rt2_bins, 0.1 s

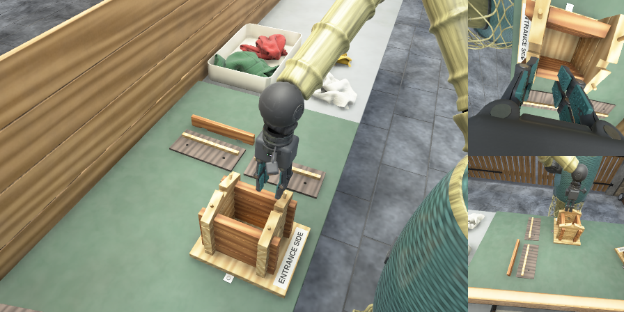R 489 -1 240, 1 0 -100, 99 13 1, 37. Base. Camera 231 499 880, 42 -57 -70, -81 -59 -1

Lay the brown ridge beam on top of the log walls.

0 142 118 126 128 128 116 171 128 128 128
